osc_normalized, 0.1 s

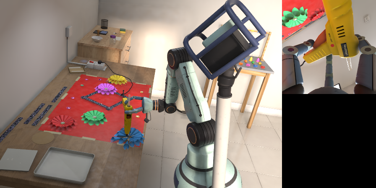R 361 -261 932, 98 19 -8, -3 51 86, 76, tips 0 -51 147, 65 36 148, -11 7 146. Base. Camera 222 1124 1722, 4 -89 -45, -99 -11 13

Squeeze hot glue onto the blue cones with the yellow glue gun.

[-0.030, 0.004, -0.001, 0.003, -0.009, 0.000, 0.13, 0.000, 0.000, 0.000, 0.000, 0.000, 0.000, 0.000, 0.000, 0.000, 0.000, 0.000, 0.000]
